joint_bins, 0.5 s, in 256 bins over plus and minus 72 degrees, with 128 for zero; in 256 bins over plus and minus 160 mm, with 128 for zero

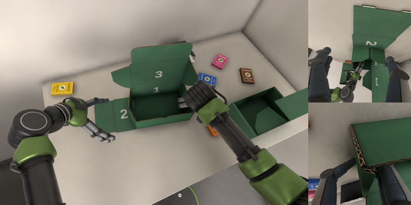R joints -14 -3 90 -36 -80 -59, 514 -170 22, 39 14 -91, 4 98 17, 3, tips 0 -14 142, 12 6 143, -12 6 145. L joints 13 -3 93 50 -62 166, 495 148 87, -5 -67 -75, 100 -7 0, 126, tips 0 75 146, 12 -74 146, -12 -74 147. Torso joints 707. Base. Camera 245 84 636, 44 -19 -88, -28 -96 6

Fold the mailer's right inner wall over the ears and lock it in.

128 125 130 127 133 126 0 128 128 128 128 128 128 128 128 128 111 127 145 108 116 85 229 128 122 128 128 134 128 128 134 128 128 128 128 128
